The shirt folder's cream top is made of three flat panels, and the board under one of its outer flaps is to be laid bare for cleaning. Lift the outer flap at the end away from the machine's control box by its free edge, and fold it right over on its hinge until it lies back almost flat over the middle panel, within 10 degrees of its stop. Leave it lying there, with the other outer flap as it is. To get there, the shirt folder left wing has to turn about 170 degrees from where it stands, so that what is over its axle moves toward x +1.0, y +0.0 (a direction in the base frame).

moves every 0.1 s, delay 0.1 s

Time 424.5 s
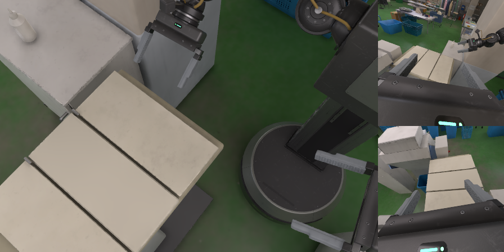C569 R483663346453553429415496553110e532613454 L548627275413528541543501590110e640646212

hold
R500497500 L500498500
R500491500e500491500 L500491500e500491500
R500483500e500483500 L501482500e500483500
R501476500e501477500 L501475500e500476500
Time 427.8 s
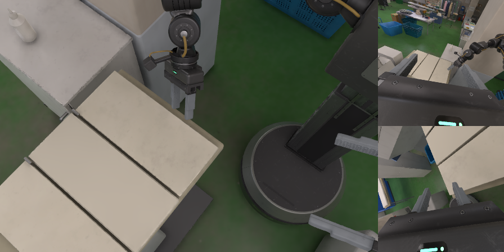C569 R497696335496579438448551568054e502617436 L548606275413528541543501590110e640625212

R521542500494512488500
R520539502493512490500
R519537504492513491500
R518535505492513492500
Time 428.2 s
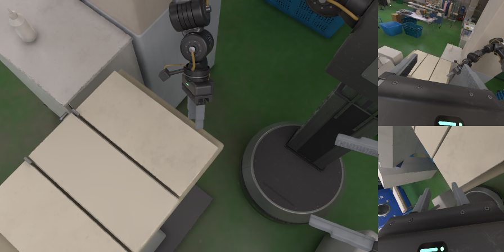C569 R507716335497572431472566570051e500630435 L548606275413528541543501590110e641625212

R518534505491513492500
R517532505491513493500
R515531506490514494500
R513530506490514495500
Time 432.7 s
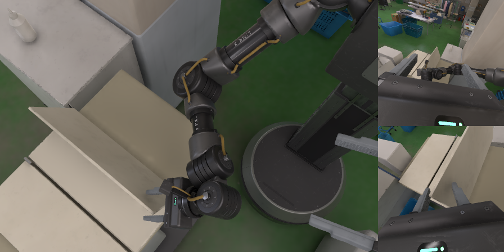C569 R473706275423563507504494600051e507684346 L548606275413528540542501591110e641625212

R487516483519497502500
R487518484519496503500
R488519484519494502500
R488522484518493502500
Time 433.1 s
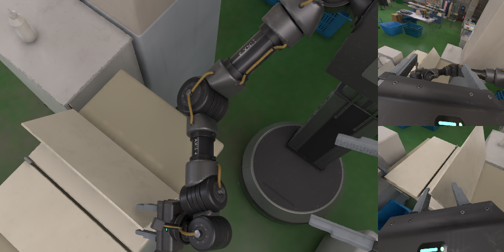C569 R467713268420556521500466594051e511679333 L548606275413528540542501591110e640625212

R489524485518492501500
R490527486517491501500
R492528488516490501500
R494528490514489500500
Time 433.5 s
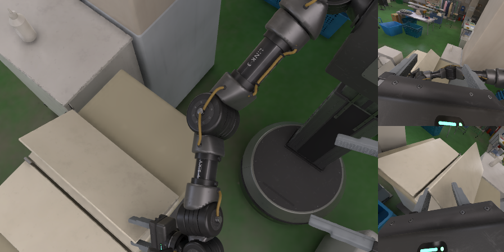C569 R463723262416548525492443581052e519675321 L548606275413528540542501591110e640625212

R495526493511490500500
R496521495508492499500
R498516497506494499500
R499511499504495500500
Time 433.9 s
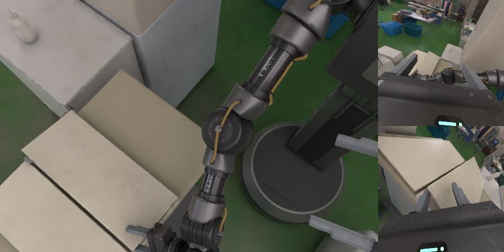C569 R460732259413544522482430569052e526675314 L548606275413528541543501591110e641625212

R500508500503497500500
R500505499
R500502499
hold
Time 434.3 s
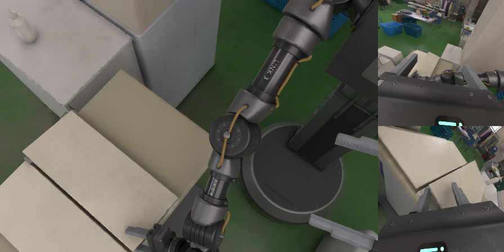C569 R460735259412543521480428566051e528675313 L548606275413528541543501590110e640625212

hold
hold
R510500498500499500500
R521498496
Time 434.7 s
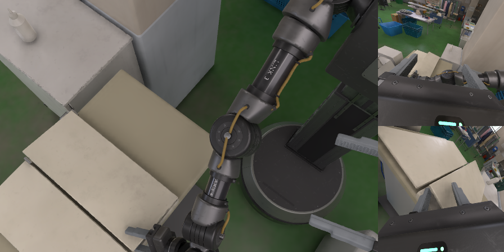C569 R461735258412544521480428566051e528676313 L548606275413528541543501590110e641625212

R532492495500498500500
R539485495500497499534
R539477496500493500500
R535469498500489500540
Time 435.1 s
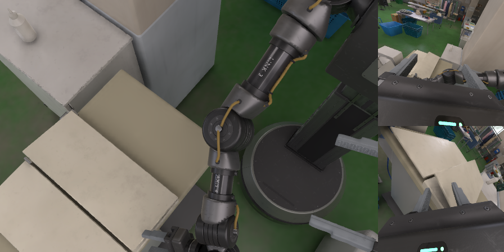C569 R476729256411544515475428565051e523679320 L548606275413528541543501590110e641625212

R528464501500489500540
R522460503500490500540
R516464504500494500530e487500515
R510472504500497501500
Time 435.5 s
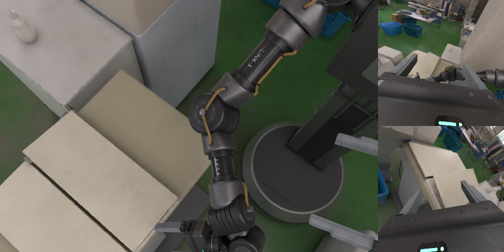C569 R486714257410544502466429561108e515680329 L548606275413528541543501590110e640625212

R505484502
hold
hold
hold
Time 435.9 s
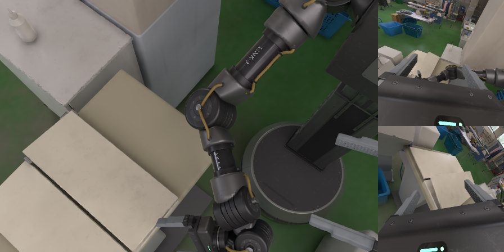C569 R488710257410544501466428561110e514680330 L548606275413528541543501590110e640625212

hold
hold
hold
hold
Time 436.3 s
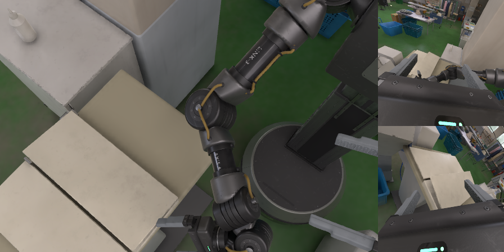C569 R487710257410544501466428561110e514680330 L548606275413528541543501590110e641625212

hold
hold
hold
hold
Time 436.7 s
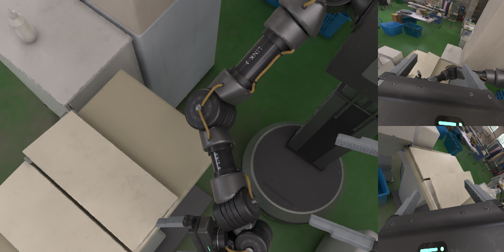C569 R487710257410544501466428561110e514680330 L548606275413528541543501590110e641625212

done
